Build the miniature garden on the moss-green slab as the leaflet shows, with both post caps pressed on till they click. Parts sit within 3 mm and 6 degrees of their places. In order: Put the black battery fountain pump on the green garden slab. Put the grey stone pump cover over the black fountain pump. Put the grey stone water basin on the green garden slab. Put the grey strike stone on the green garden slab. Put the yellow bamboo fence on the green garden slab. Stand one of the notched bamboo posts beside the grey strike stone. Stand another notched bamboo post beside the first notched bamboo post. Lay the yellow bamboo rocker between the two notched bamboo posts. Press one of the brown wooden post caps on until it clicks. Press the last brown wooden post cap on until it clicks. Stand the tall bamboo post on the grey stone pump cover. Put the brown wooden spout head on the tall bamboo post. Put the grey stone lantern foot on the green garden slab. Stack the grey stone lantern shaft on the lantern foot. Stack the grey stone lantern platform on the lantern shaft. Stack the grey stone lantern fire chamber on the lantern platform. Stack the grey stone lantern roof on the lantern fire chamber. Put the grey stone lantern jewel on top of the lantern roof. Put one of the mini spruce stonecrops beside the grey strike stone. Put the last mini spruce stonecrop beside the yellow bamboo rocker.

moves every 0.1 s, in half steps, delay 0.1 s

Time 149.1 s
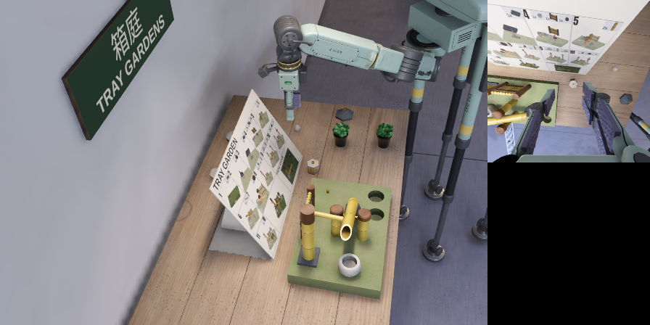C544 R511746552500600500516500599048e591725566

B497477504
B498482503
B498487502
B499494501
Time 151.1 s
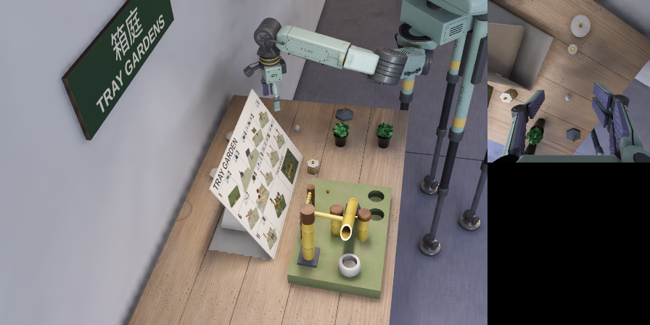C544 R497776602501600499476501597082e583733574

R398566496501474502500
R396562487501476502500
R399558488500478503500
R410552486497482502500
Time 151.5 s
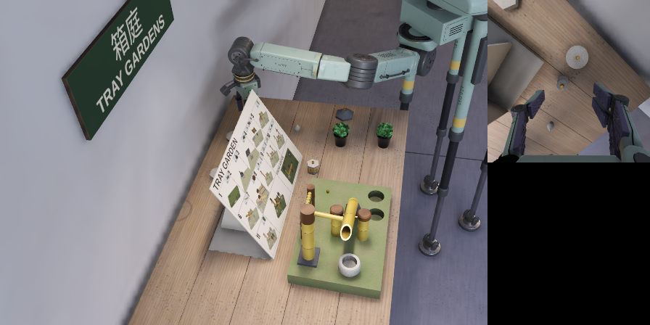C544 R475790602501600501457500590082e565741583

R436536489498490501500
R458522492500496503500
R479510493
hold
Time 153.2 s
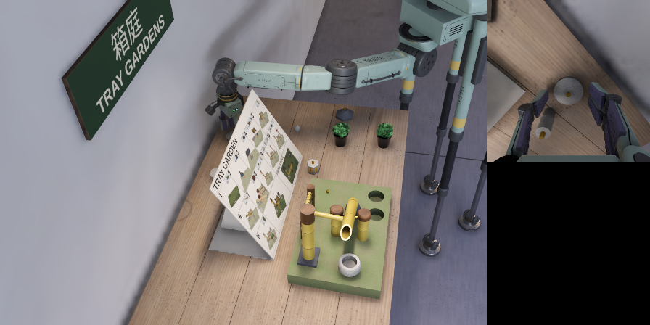C544 R463806601500600500450500587070e552752593

R500512500500500500460
R500506500500500500460
R500502500500500500460
R500500500500500500460
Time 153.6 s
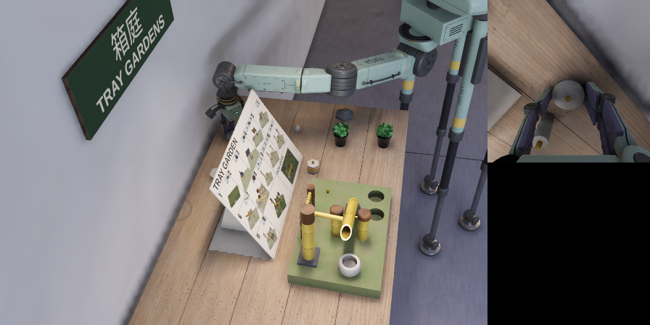C544 R463809601500600500450500587055e552754592

R500498500500500500460
R500500500500500500490
R500500500500500500490
R500500500500500500490
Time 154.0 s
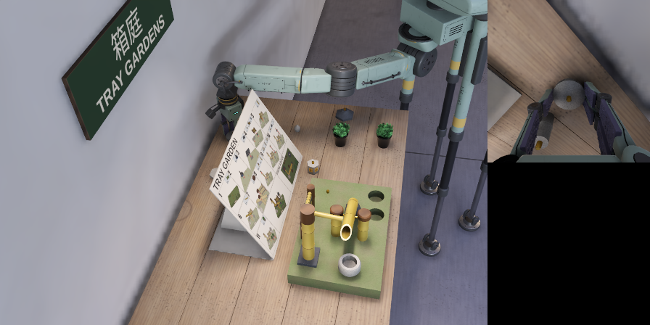C544 R463809601500600500450500587051e552754592

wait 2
R500482500
R503460500
R517432502
R537414504
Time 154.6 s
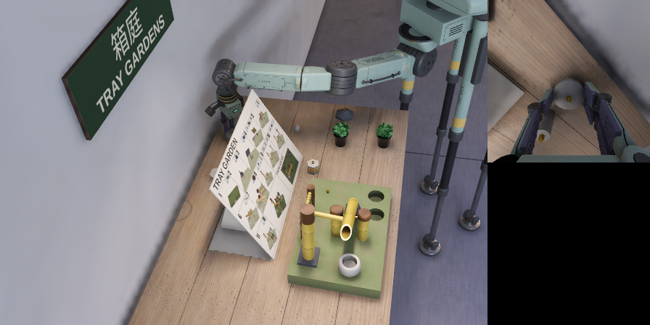C544 R463805601500600500450500587051e552752593

R563408506
R586420509
R603432511
R610442510
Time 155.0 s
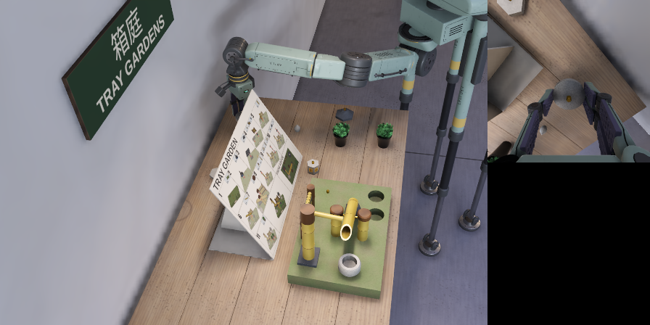C544 R476786602499600499451500587051e564740585

R614446502e588480446
R607446487e583494450
R583452460
R561462435
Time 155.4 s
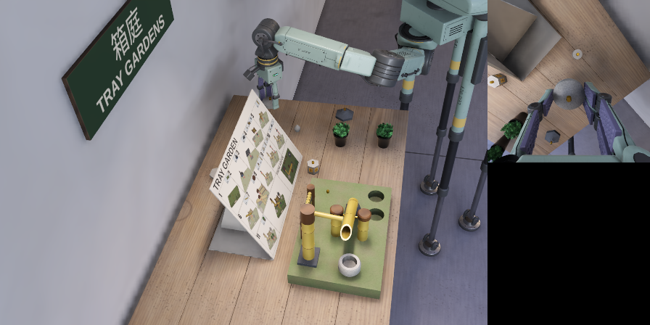C544 R499774601499600499451500587051e583734573

R550482408
R546502393
R547516385
R545526383
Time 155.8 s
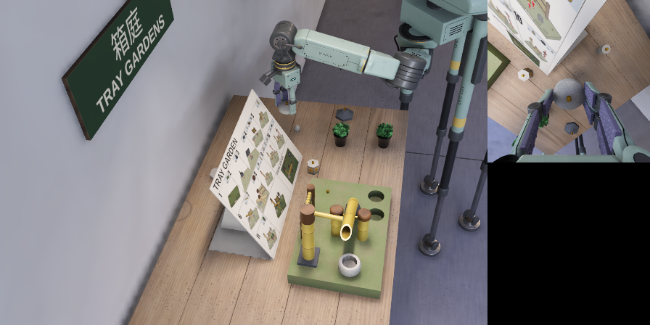C544 R511769583500600500451500587051e596734567

R543530390
R544532387e548516483
R545532389498502501500e543514487
R546532387
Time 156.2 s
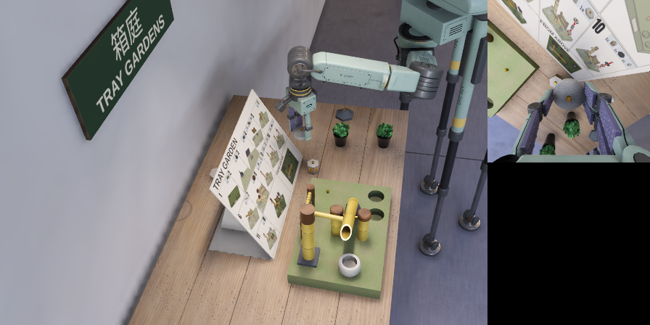C544 R520776558500600501451500587051e607739562

R545536389
R541538394
R539544401
R533550416
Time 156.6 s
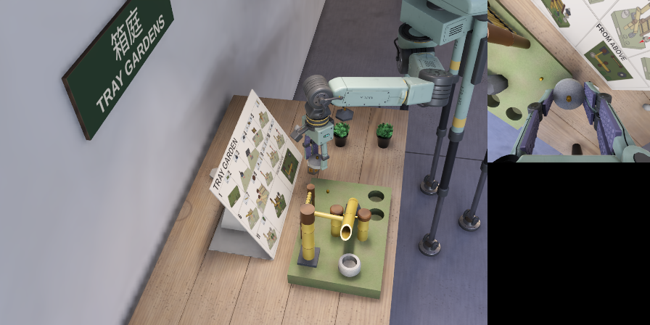C544 R530784533500600500451499587051e614744559

R519546447
R509538475
R504520492
R502506499
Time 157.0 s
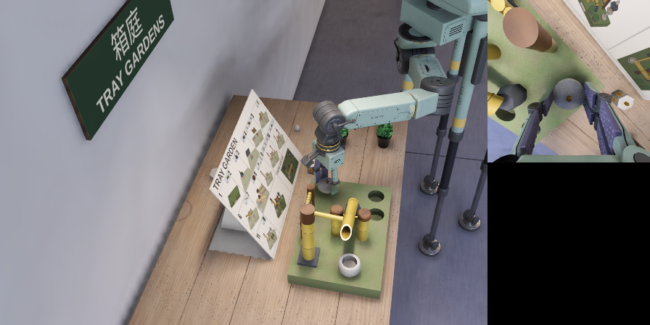C544 R535794520500600500451500587051e616750557

hold
hold
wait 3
R498502501
R498504501
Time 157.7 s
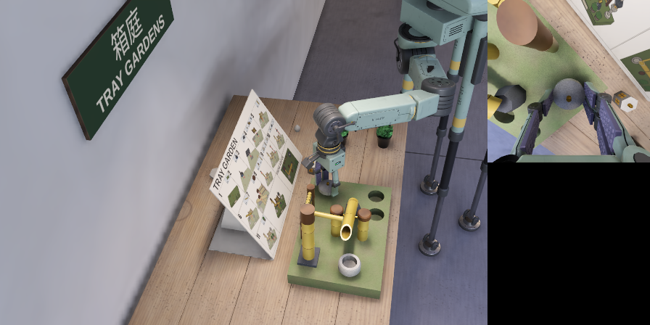C544 R535794520500600500451500587051e616750557

R500508500
R500508500
R500508500
R500508500
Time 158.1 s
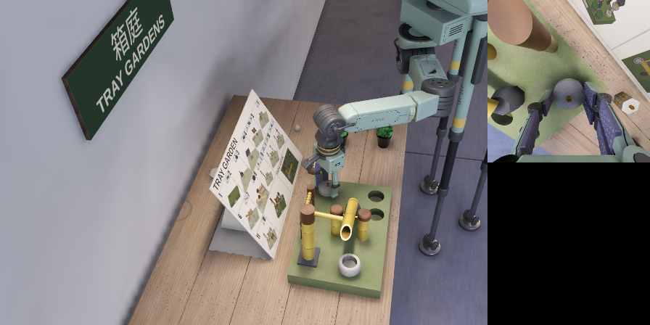C544 R535796520500600500451500587051e616751557

R501508502
R500508500
R500510500
R500508500
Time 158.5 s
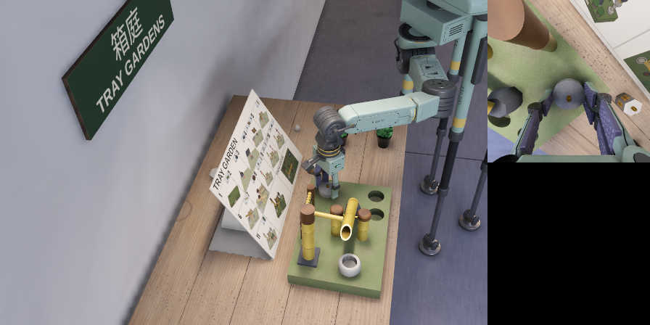C544 R535798520500600500451500587051e617752556

R500506500
hold
hold
hold
R500502500500500500514
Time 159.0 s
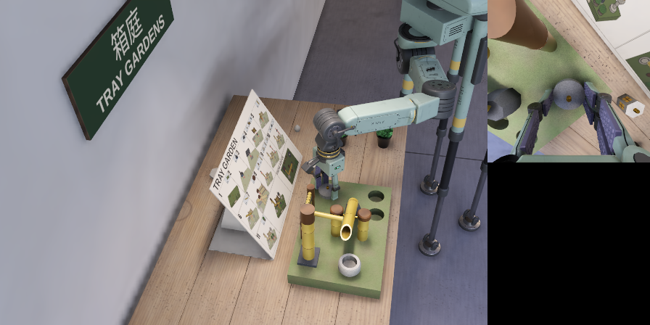C544 R535799520500600500451500587051e617752556

hold
hold
hold
hold
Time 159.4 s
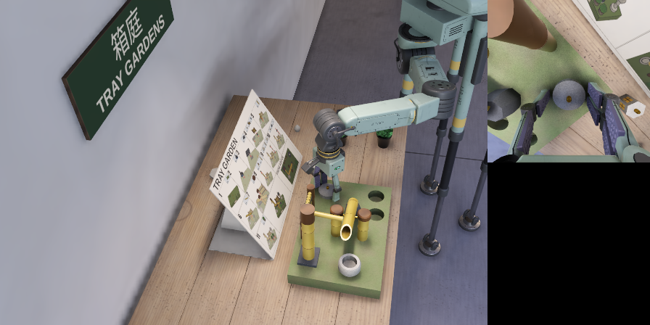C544 R535799520500600500451500587065e617752556

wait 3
R500490500
R500476500
R497452505
R493426513
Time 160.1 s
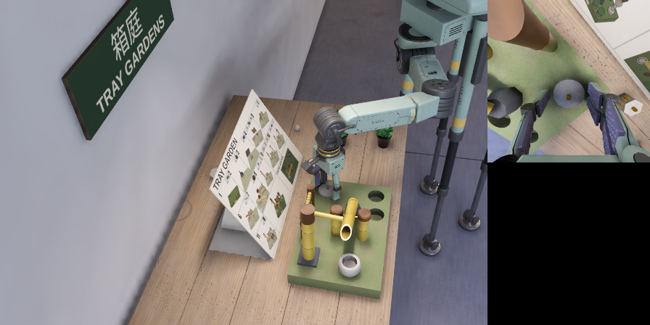C544 R535796520500600500451500587065e617751557

R482414532500500500486
R469416557
R456426577
R450436588
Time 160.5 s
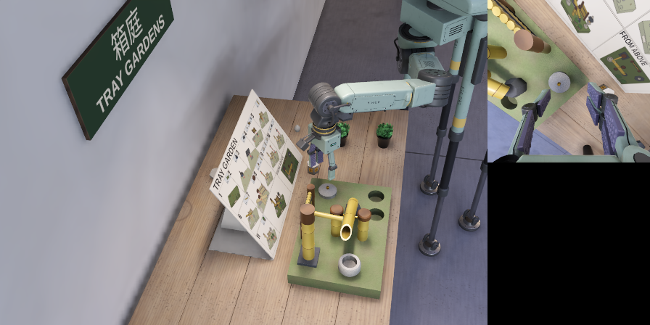C544 R531779527499600500451500587060e612742560

R447446595
R446450596
R447452598
R447452598
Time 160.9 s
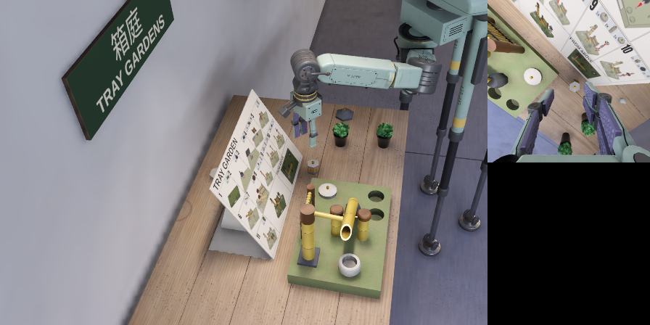C544 R520767548500600499451500587051e604735565

R447452598
R446456596
R446468596
R448486592
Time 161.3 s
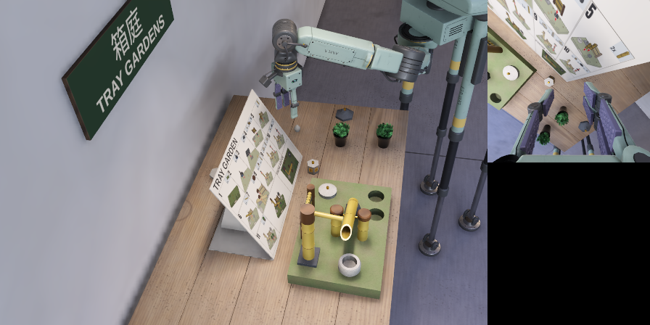C544 R508756570500600500451500587051e592728572

R439504584
R421520575
R414534562
R418542551
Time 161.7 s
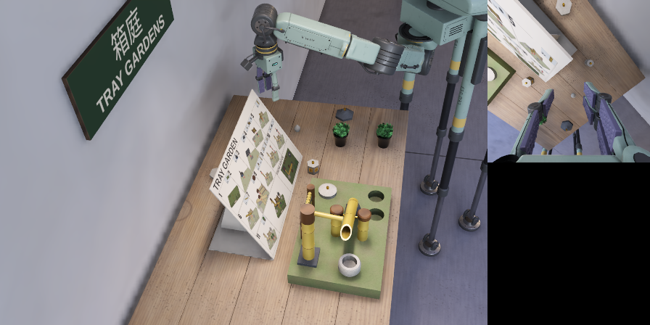C544 R495756589500600500451500587051e578728581

R434560536
R455584520
R475602510
R488604504
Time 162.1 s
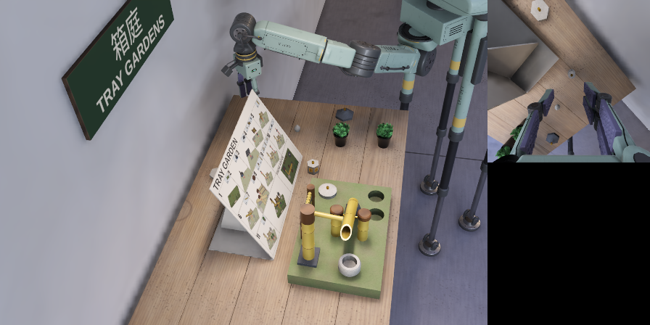C544 R480769598500600500451500587051e566734587

R496586501
R499560498
R500532497
R500512500
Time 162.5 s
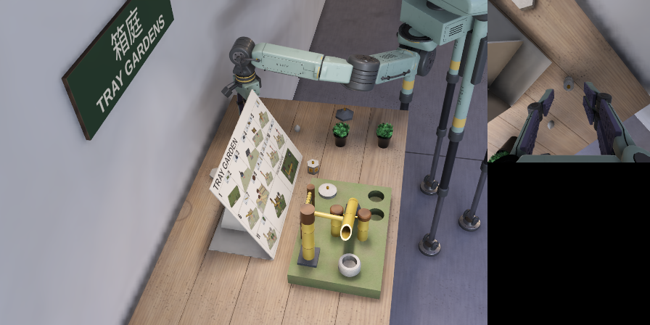C544 R479788598500600500451500587051e566742582

hold
hold
hold
hold
R501518502500500500488
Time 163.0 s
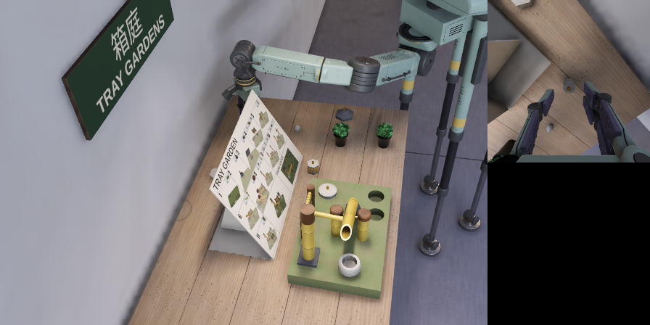C544 R479789598500600500451500587051e566743581

R501538502
R500558500
R500564500
R500552500
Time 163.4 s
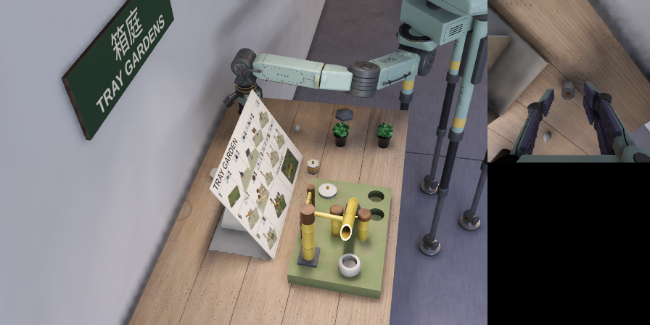C544 R479799599500600500451500587051e567746579

R500532500
R502516499500500500460
R500508500500500500461
hold
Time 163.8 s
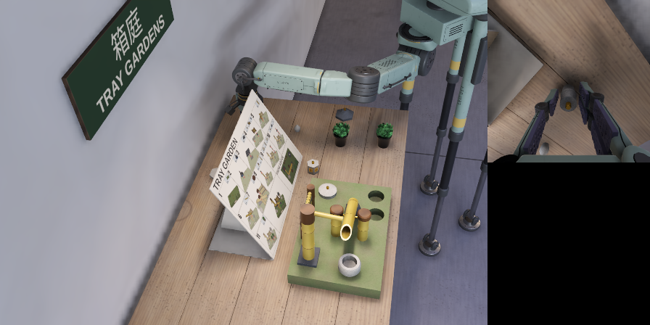C544 R479805599500600500451500587033e567750578

R500500500
hold
hold
R500482500
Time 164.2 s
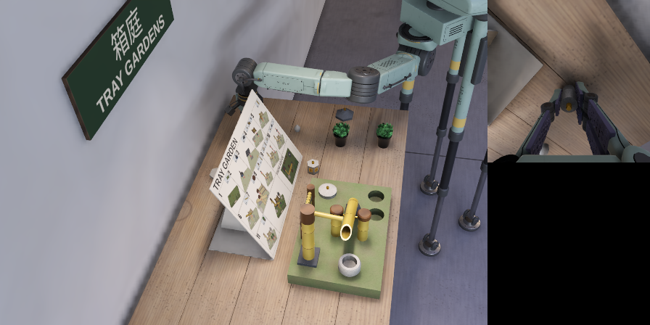C544 R479806599500600500451500587022e567750578

R500460500
R500430500500498500500
R500404500500496500500
R500386500500496500500
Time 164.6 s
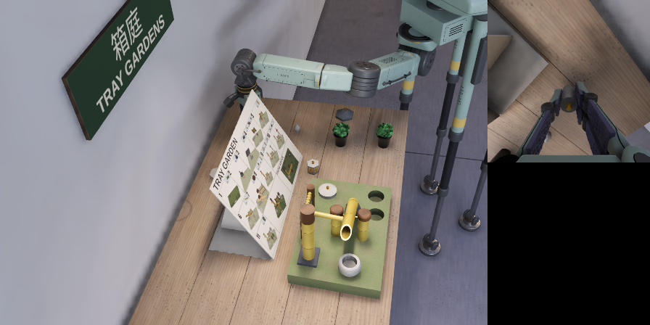C544 R479794599500600500450500587022e567746579

R504382499499496498500
R513384495499494498500
R526390487500494500500
R546416474500494500500
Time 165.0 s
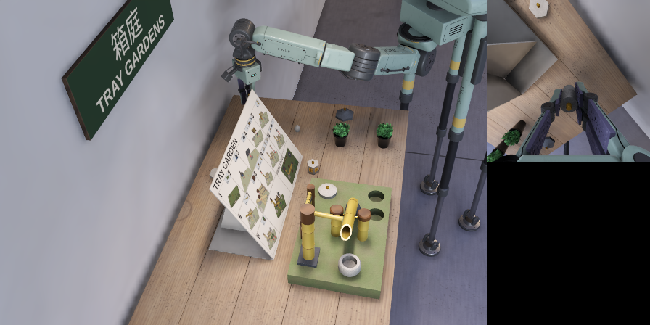C544 R481768598500600500447500585022e566735586

R569440458500494500500
R585458443502492499500
R589468432502492499500
R578486418500492497500
